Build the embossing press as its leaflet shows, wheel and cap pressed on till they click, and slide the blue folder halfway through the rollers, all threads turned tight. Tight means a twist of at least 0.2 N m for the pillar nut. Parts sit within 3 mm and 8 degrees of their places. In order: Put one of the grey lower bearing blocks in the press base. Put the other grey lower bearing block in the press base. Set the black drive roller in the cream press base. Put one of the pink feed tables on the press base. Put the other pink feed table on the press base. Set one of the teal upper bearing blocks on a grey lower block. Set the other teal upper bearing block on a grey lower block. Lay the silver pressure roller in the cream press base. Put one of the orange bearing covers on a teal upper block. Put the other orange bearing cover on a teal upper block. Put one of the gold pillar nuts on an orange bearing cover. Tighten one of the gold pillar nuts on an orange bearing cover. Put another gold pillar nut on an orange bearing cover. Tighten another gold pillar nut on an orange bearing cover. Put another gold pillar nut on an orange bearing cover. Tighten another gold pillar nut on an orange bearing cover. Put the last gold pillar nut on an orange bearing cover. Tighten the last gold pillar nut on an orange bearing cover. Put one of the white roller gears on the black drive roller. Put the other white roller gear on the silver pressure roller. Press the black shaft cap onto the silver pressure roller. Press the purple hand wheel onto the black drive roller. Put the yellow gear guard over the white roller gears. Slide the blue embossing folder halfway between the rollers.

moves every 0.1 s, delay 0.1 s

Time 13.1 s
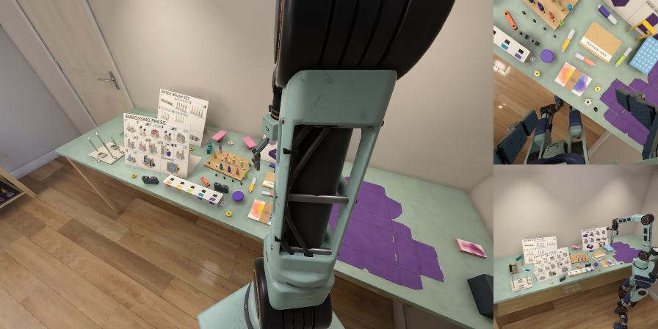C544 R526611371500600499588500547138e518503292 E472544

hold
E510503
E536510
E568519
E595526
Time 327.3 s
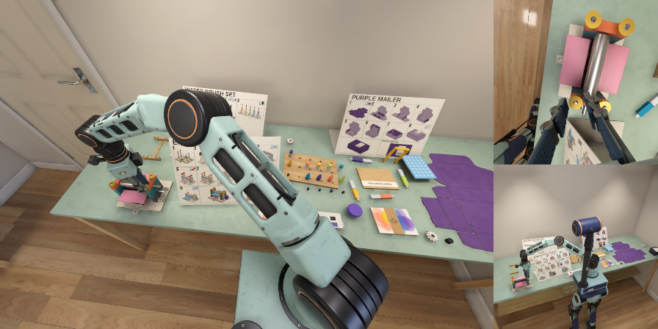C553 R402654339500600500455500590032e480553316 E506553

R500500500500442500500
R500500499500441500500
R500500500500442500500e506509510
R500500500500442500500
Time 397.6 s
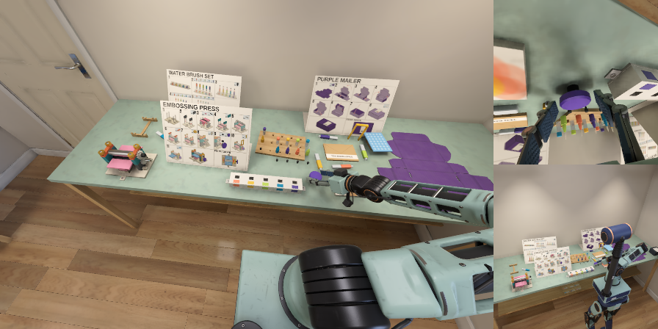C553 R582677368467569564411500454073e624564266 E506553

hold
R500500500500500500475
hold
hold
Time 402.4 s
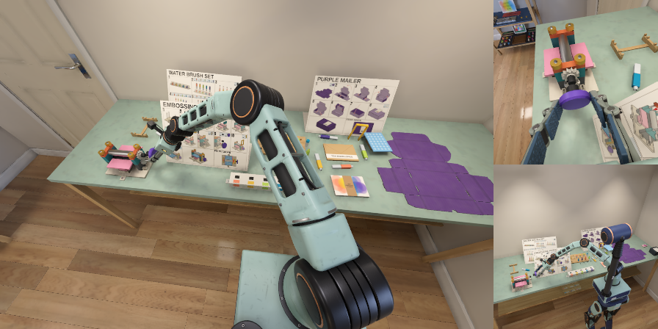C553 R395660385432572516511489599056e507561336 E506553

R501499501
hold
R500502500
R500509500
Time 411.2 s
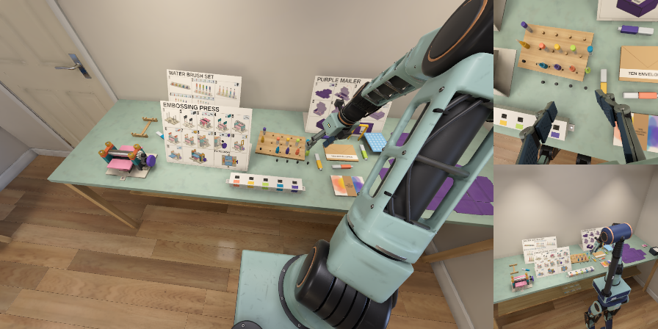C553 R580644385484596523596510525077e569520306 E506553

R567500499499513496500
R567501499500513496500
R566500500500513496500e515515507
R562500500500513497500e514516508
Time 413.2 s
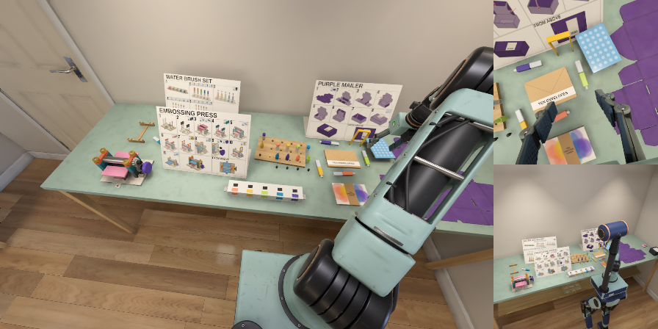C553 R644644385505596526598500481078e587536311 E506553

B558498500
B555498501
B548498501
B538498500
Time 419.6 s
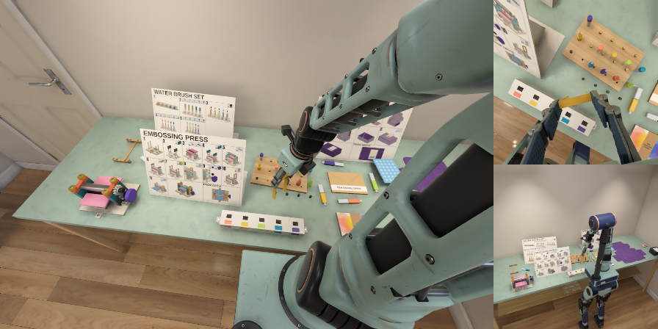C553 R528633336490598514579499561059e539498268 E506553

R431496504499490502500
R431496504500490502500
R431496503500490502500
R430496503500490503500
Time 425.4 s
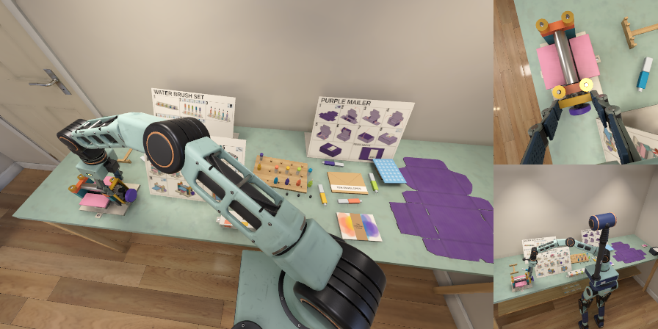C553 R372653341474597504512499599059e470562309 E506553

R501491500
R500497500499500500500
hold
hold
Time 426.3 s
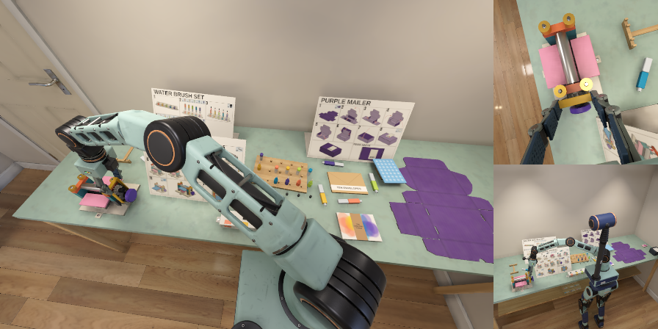C553 R372651341474596503511500599059e470561310 E506553

R500502501
R500505500
R500506500
R500505500
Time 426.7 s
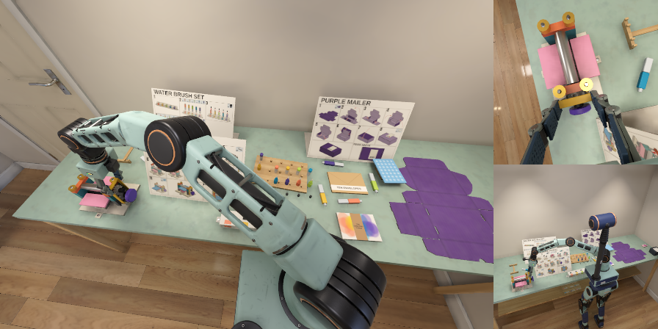C553 R372653341473596503511500599059e470562310 E506553

R500506500
R501506500
R501506500
R501505500
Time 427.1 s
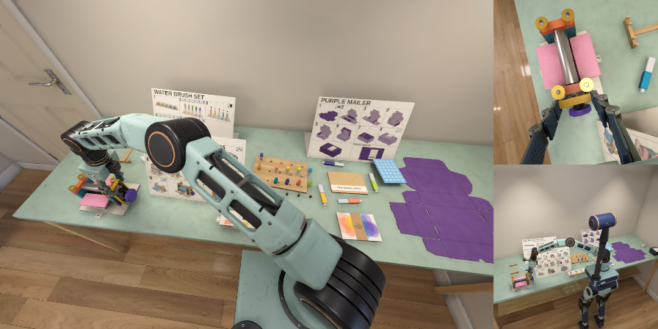C553 R372655341473596503511500599059e470563310 E506553

hold
hold
R500501500500501499511
hold
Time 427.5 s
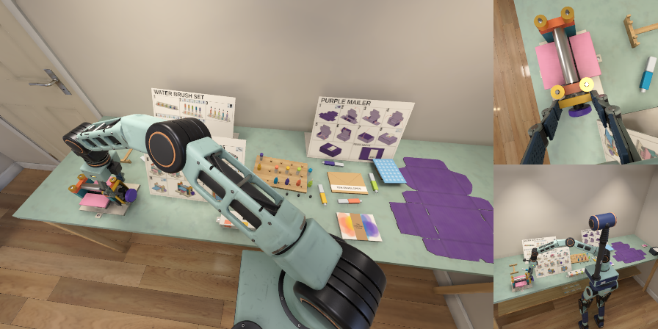C553 R372656341473596503512500599059e470563310 E506553

hold
hold
hold
hold
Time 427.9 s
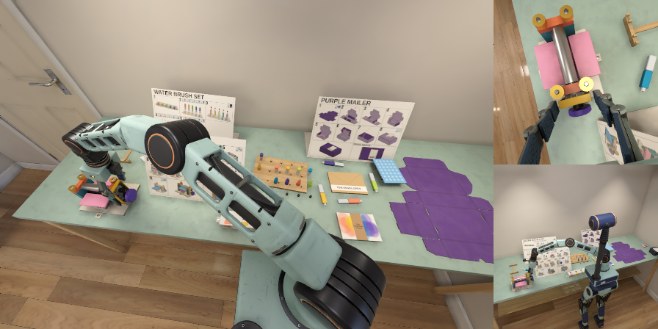C553 R372656341474596504512500599070e470564310 E506553

R500488500500500500540
R504475500500500500540
R519466499499502500540
R537465498498504499531
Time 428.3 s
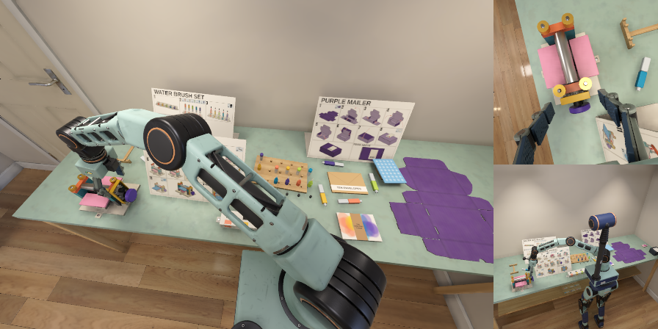C553 R374649341474596504513500599094e471560309 E506553

R554473498498507499500
R565485498497508499500
R569494497496508498500
R569499497497508498500
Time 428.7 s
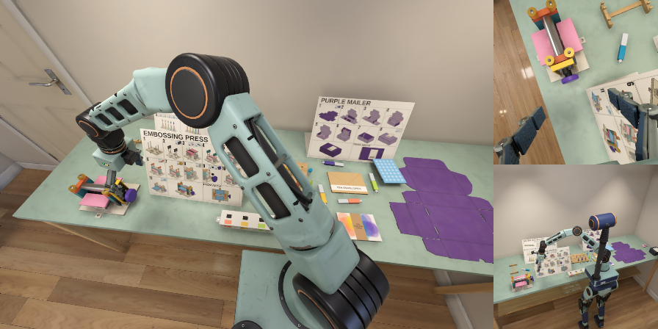C553 R398640340475597504523502597118e488537311 E506553

R570501497497509498500
R569500497497509497500
R569500497497508497500
R569501496497508498500
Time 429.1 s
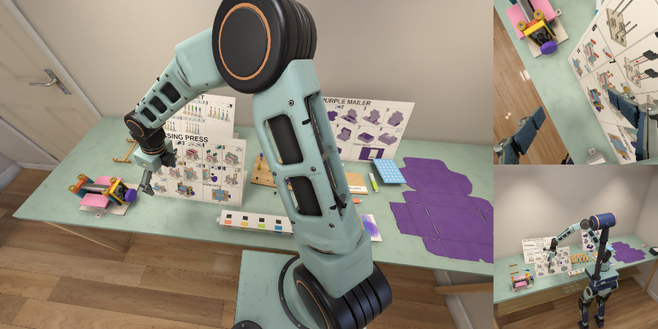C553 R428639339477597504535505593118e507521308 E506553

R569501497497508498500
R568501497497508497500
R569501497497509497500
R568500497497509498500
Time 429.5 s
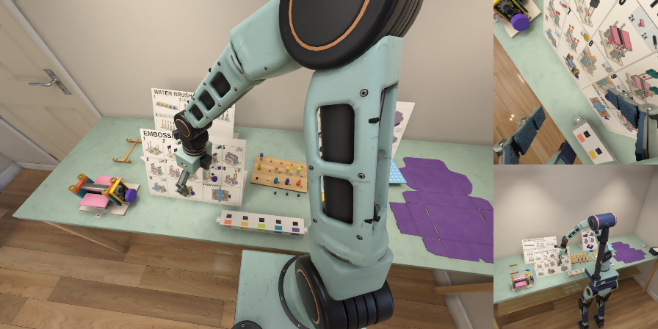C553 R458640338480598503547507588118e523511301 E506553

R570500497497509498500e534488483
R568500497497508498500
R569501497498508498500
R568501497498508497500
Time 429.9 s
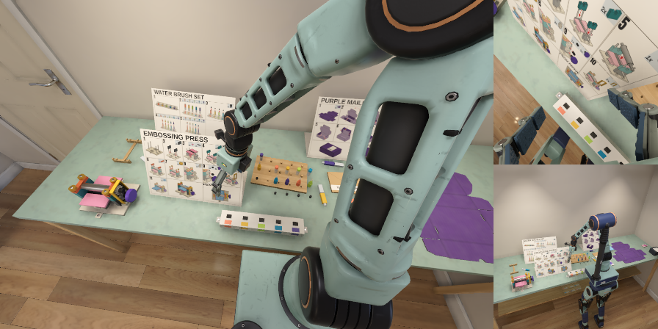C553 R489640337482598502558509581118e538505292 E506553

R568500497498509497500
R569500498498509498500
R570500497498508498500
R569501497498508497500
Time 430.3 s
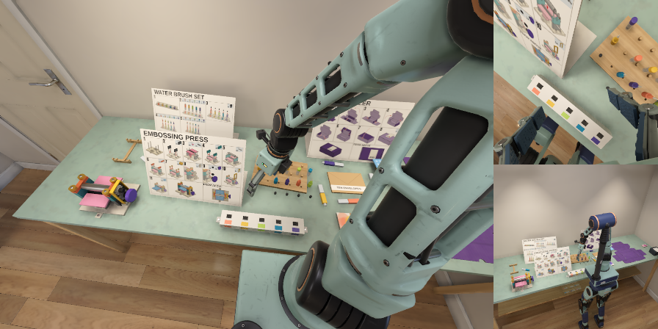C553 R522640335484599502570510571118e548502281 E506553

R568501497498509497500
R568500497498509497500
R570500498499508497500
R570500498498508497500
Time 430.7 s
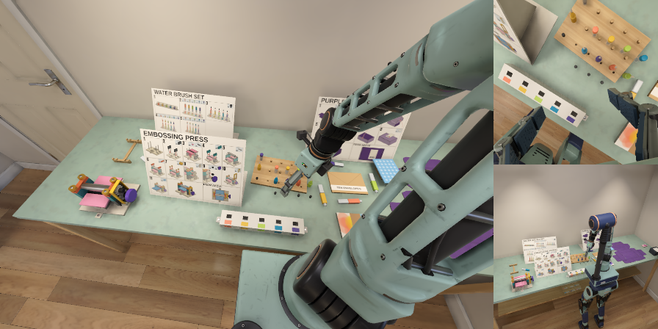C553 R548640334487599502578509562118e553502279 E506553

R570500498498509497500
R570500498499509497500
R569501497499508497500
R570501498499508497500
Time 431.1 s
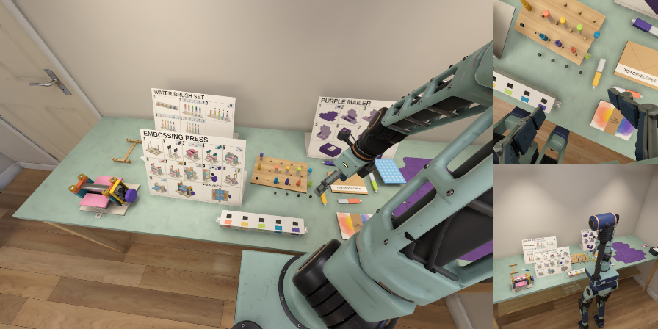C553 R578640333489599502585509551118e563504279 E506553

R571501498499509497500
R570500497499509497500
R570500497499509497500
R569501498499509498500e532518504
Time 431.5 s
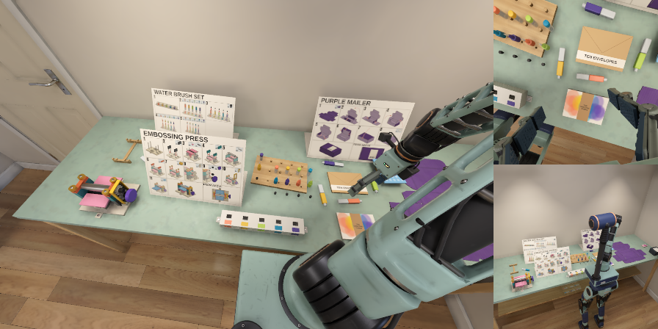C553 R609640332492600501592507539118e575509280 E506553

R569501498499508498500e532521504
R569501498499508497500e530523505
R569500500499509497500
R567500505499510497500
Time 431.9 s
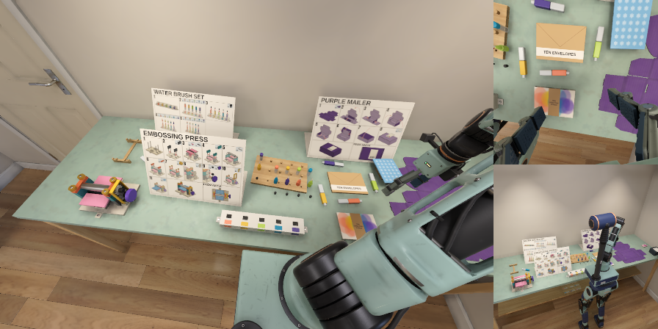C553 R639640331494600500596506527118e589518282 E506553

R565501516500510497500
R559501529500511496500
R542503546500510496500
R525507560500509497500
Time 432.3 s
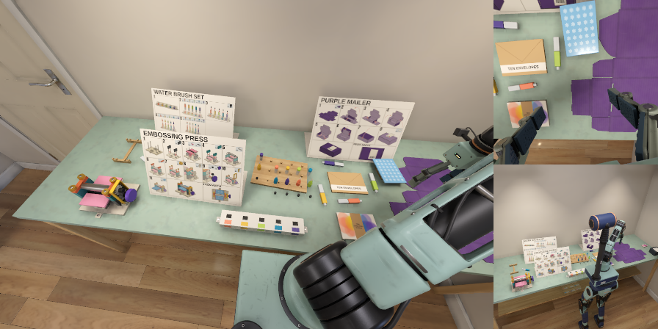C553 R668641343497600500599503510118e604540293 E506553

R512524558500508497500
R506543548500506497500
R502555530500503498500
R501557517
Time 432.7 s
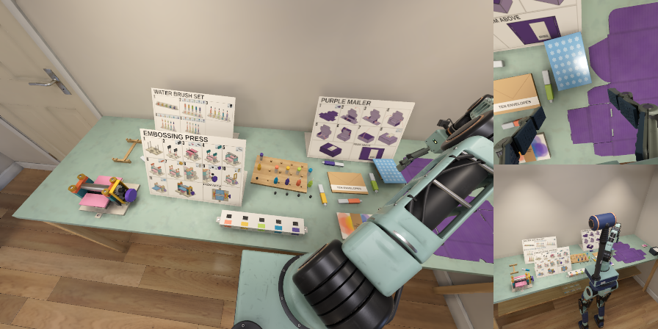C553 R671657362499600499600501500118e608564307 E506553

R500545508
R499532504501501499500
R499515502
hold
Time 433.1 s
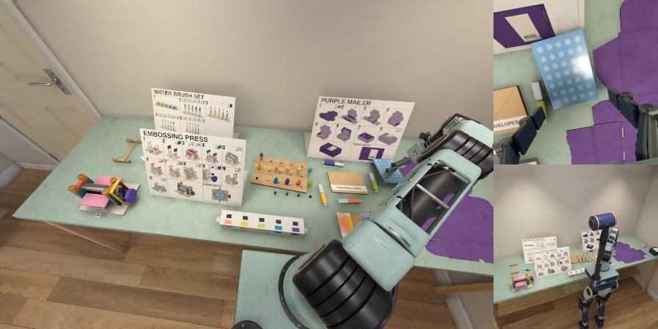C553 R671671364499600499600501499118e609573309 E506553

hold
hold
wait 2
R500500501
R501500501
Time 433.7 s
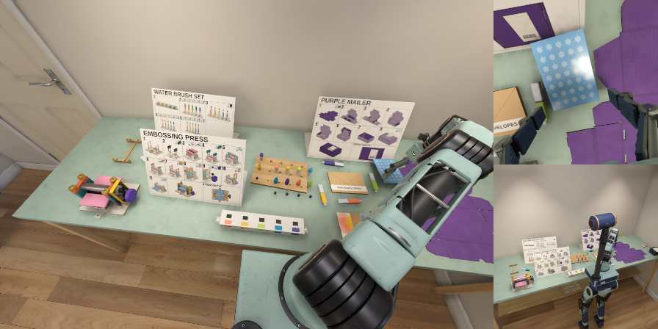C553 R671671364500600500600500499118e609573310 E506553

hold
hold
hold
R497506498
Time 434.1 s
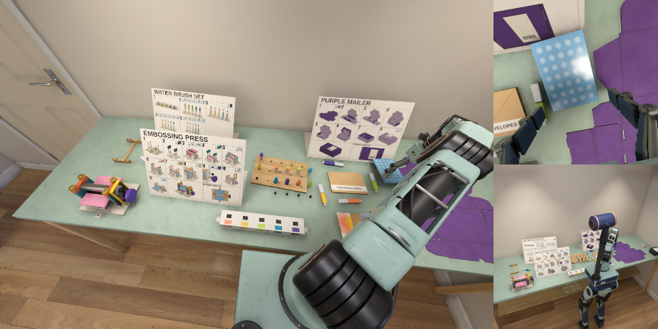C553 R672671364500600500600500499118e609574310 E506553

R496512496
R498514497501500499500
R499512499
R500506500500500500500
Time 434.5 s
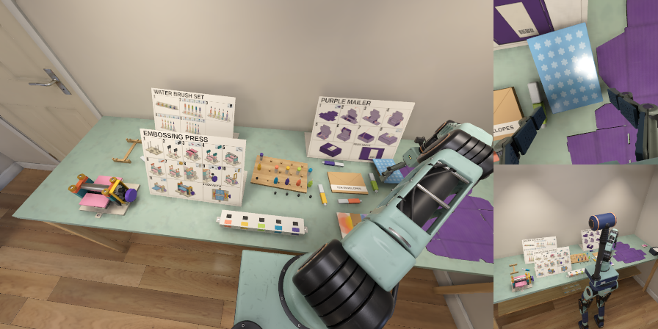C553 R670676363500600500600500499118e609573309 E506553

R500502500
hold
hold
R500500500500500500473
hold
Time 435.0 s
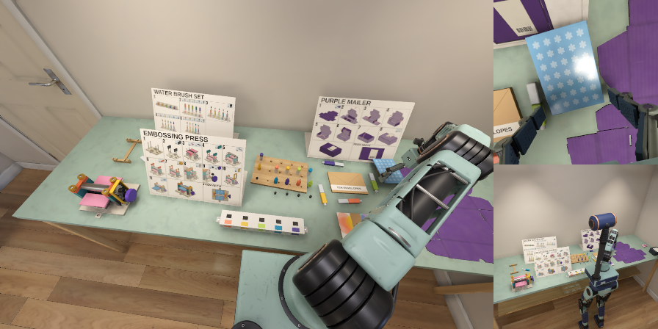C553 R670677363500600500600500499118e609574309 E506553

hold
hold
hold
hold
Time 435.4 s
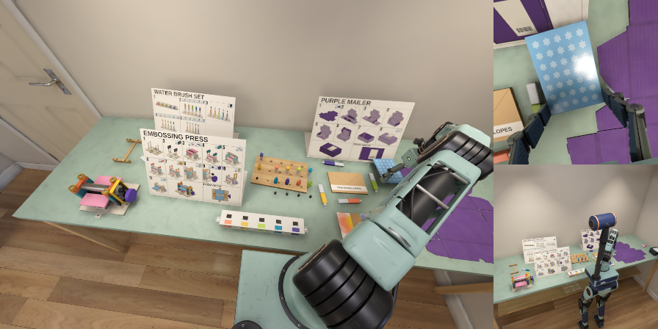C553 R670677363500600500600500499099e609574309 E506553

R500498501
R500489501
R500475500
R500458499
R500445499
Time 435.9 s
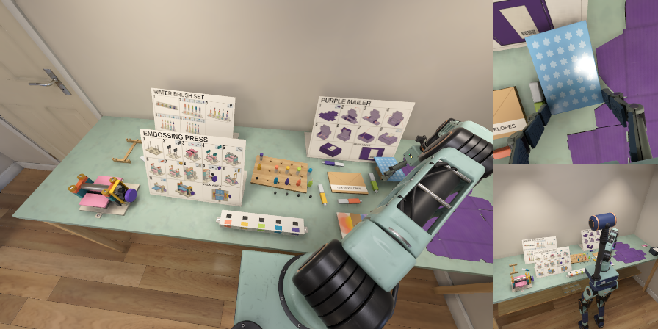C553 R670672363500600500600500499099e608570309 E506553

R500436499
R499434498
R500433496
R499432494
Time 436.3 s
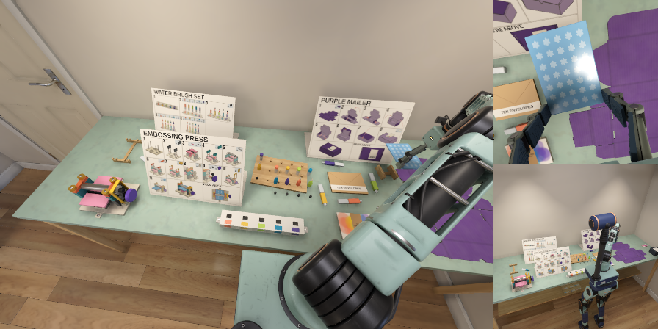C553 R670646363501600500600499499099e605556306 E506553

R499435489
R496439484
R484461480500501501500
R470486478
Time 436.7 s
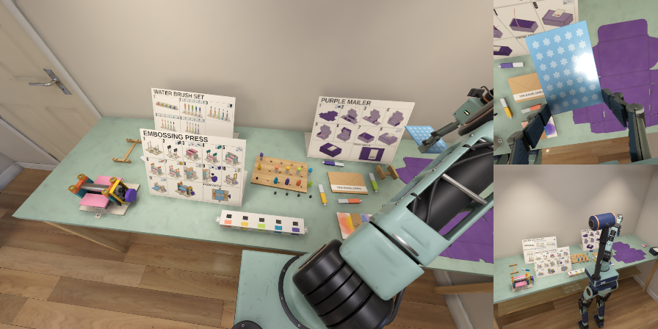C553 R670617358501600500600499499099e602544302 E506553

R460497480
R448498489500501500500
R436499497
R431500503499501501500e464468487
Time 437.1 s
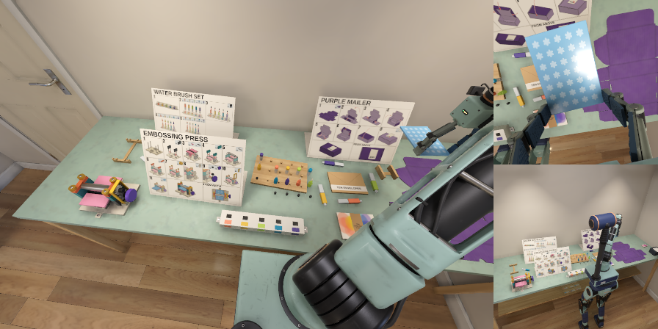C553 R652613351501600501600499498099e588523293 E506553

R432500504
R433500505
R432500506500501502500
R432499506
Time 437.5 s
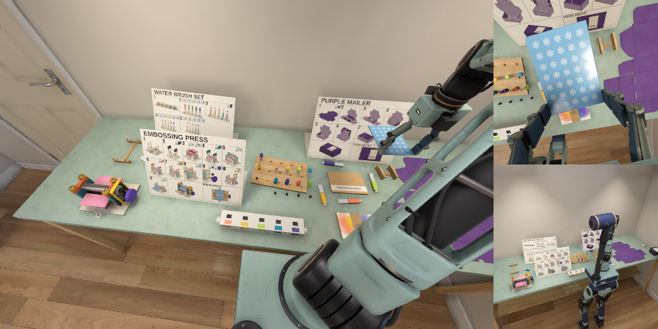C553 R623614352501600500600499497099e572510287 E506553

R434499506
R433500506500500501500
R432500506500501501500
R433499505
